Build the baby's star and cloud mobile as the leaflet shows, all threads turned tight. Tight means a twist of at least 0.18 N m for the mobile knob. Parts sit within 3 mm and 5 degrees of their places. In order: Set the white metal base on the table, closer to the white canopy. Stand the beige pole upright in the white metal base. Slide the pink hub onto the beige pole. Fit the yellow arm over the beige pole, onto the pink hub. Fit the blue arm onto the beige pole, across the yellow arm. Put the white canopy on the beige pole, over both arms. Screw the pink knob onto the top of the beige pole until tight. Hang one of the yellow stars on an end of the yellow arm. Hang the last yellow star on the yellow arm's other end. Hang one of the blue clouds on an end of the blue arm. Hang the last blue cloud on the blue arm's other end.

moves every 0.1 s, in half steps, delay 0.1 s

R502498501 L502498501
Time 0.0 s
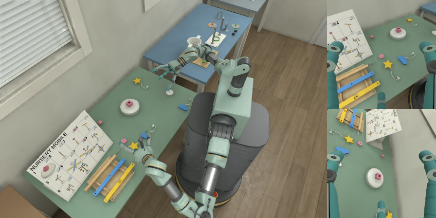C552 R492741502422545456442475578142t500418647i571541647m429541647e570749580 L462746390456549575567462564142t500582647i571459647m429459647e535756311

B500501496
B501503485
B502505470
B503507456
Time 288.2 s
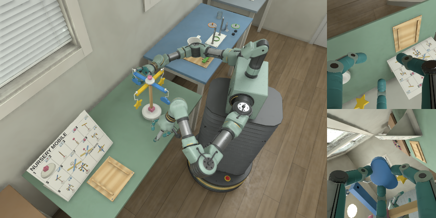C552 R453758516438501422568550446037t500474646i524514646m477513646e557748583 L489751408458591494469479407063t500540647i534480647m466481647e539721351

R504512501
R504512501
R504510501
R504510501
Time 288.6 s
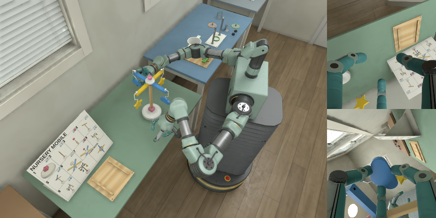C552 R453761516438500422568549446037t500474646i524514646m477513646e557750582 L489751408458591494469479407063t500540647i534480647m466481647e539721351

R500506500501500498500
R498502499501498498500
hold
R502498501
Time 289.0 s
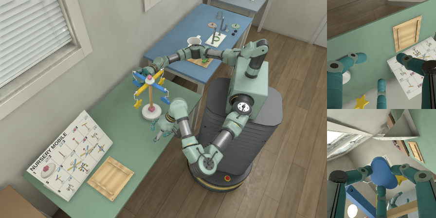C552 R453762516438501421569549447037t500474646i524514646m477513646e557750581 L489751408458591494469479407063t500540647i534480647m466481647e539721351

hold
hold
R506496502
hold
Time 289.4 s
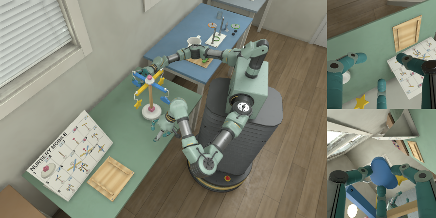C552 R453762516439501421569549447037t500474646i524514646m477513646e557750581 L489751408458591494469479407063t500540647i534480647m466481647e539721351

hold
hold
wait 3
Rt501514494i478486488m518493492
Rt501514494
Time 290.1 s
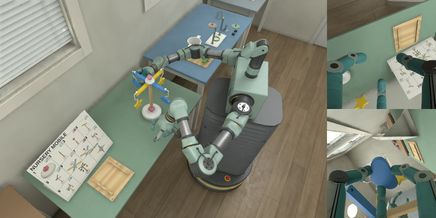C552 R453762516439501421569549447037t500474646i524514646m477513646e557750582 L489751408458591494469479407063t500540647i534480647m466481647e539721351

Rt501514495i478486489
Rt501514494i479487489
Rt501514494
Rt501514494i478486489
Rt501514495
Rt501513494i479487489
Rt501514494
Rt501514494i478487489
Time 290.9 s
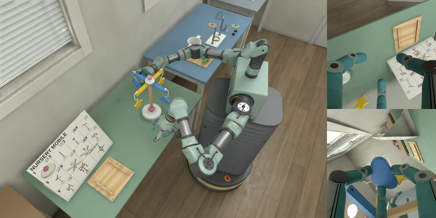C552 R453762516439501421569549447037t500474646i524514646m478513646e557750582 L489751408458591494469479407063t500540647i534480647m466481647e539721351

Rt501514495
Rt501514494
Rt501514494
Rt501514494
Rt501514494
Rt501513494
Rt501513494
Rt501513494
Rt501513495
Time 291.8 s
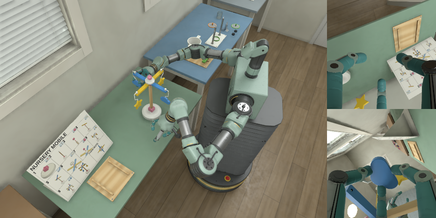C552 R453762516439501421569549447037t500474645i524514646m478513646e557750582 L489751408458591494469479407063t500540647i534480647m466481647e539721351

hold
hold
hold
hold
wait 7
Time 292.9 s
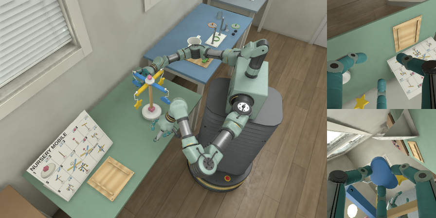C552 R453762516439501421569549447037t500474645i524514646m478513646e557750582 L489751408458591494469479407063t500540647i534480647m466481647e539721351

hold
hold
hold
hold
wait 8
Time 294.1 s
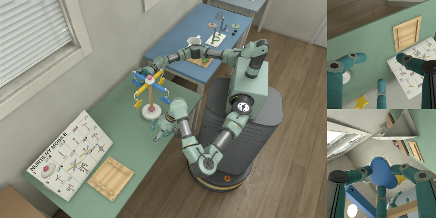C552 R453762516439501421569549447037t500474645i524514646m478513646e557750582 L489751408458591494469479407063t500540647i534480647m466481647e539721351

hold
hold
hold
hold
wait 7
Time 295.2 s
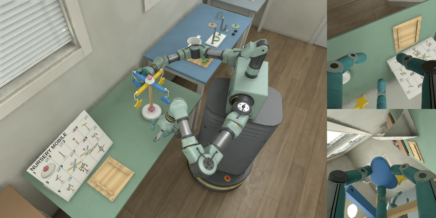C552 R453762516439501421569549447037t500474645i524514646m478513646e557750582 L489751408458591494469479407063t500540647i534480647m466481647e539721351

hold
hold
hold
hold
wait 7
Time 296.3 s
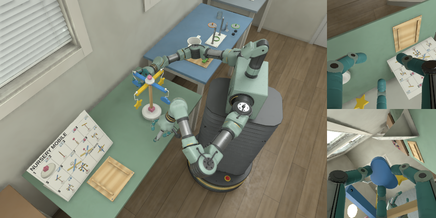C552 R453762516439501421569549447037t500474645i524514646m478513646e557750582 L489751408458591494469479407063t500540647i534480647m466481647e539721351

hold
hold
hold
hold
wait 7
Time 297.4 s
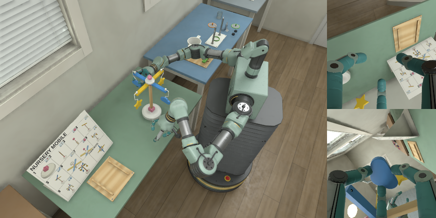C552 R453762516439501421569549447037t500474645i524514646m478513646e557750582 L489751408458591494469479407063t500540647i534480647m466481647e539721351

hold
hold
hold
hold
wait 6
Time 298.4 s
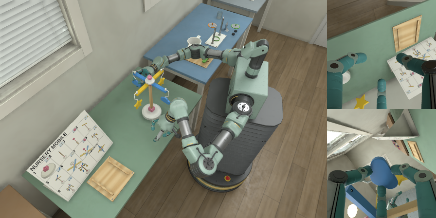C552 R453762516439501421569549447037t500474645i524514646m478513646e557750582 L489751408458591494469479407063t500540647i534480647m466481647e539721351

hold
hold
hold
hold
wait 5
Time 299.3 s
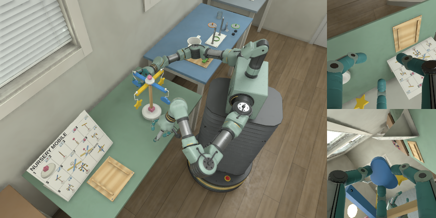C552 R453762516439501421569549447037t500474645i524514646m478513646e557750582 L489751408458591494469479407063t500540647i534480647m466481647e539721351

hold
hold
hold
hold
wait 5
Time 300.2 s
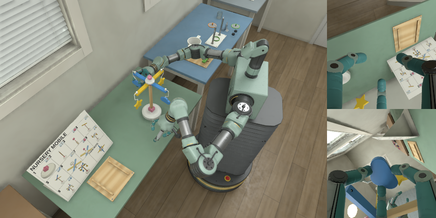C552 R453762516439501421569549447037t500474645i524514646m478513646e557750582 L489751408458591494469479407063t500540647i534480647m466481647e539721351

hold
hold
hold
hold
Rt501513495i477487488m518493492
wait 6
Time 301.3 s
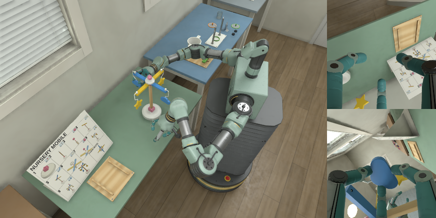C552 R453762516439501421569549447037t500474645i524514646m478513646e557750582 L489751408458591494469479407063t500540647i534480647m466481647e539721351

hold
hold
hold
hold
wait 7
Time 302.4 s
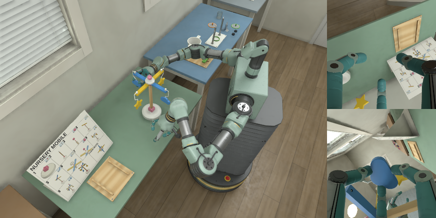C552 R453762516439501421569549447037t500474645i524514646m478513646e557750582 L489751408458591494469479407063t500540647i534480647m466481647e539721351

hold
Rt501513496
Rt501513496
Rt501513495
hold
Rt501511496i481488491m516494494
Rt500505499i492495497m507498498
Rt500499500i500501500m499500500
Rt500498500i501501500m498501500
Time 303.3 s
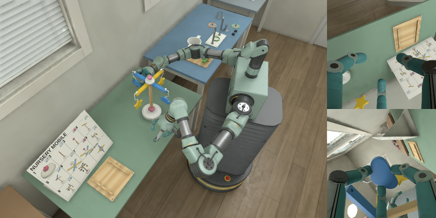C552 R453762516439501421569549447039t500473646i525514646m477513646e557750582 L489751408458591494469479407063t500540647i534480647m466481647e539721351

Rt500497500i502501500m497502500
Rt500496500i503501500m497502500
Rt500490500i509505500m491505500
Rt500491500i508505500
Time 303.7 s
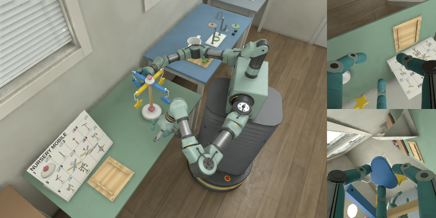C552 R453762516439501421569549447046t500469646i528515646m474515646e557750582 L489751408458591494469479407063t500540647i534480647m466481647e539721351

Rt500493500i505503500m493504500
hold
R504498501i500501500
R508498507e499498502
